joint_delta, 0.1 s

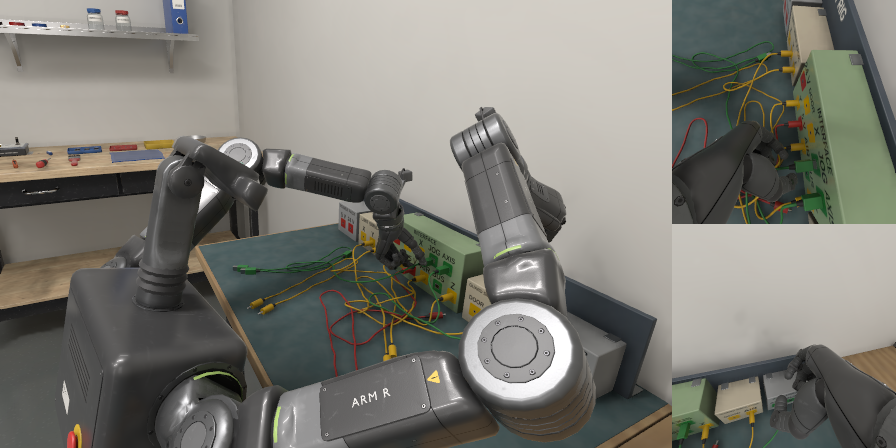R joints 146 44 -92 87 81 -88 96, 620 -237 272, 37 37 -85, 72 -70 0, 14, tips 17 26 106, 17 67 108, 6 44 74, -10 41 66, -22 39 60. L joints 144 9 -122 73 110 -71 166, 672 28 96, 53 -49 -69, 1 -81 58, 12, tips 15 -28 124, 15 -66 125, 7 -43 74, -10 -40 67, -21 -39 59. Torso joints 119. Base. Camera -40 -573 531, 58 74 -35, 79 -61 2

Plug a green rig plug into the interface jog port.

R501499501499500499500499i500500500m500500500r500500499l500500500 L486428512466392386470499t500498500i500500500m500500500r500500500l501500499 B500500500
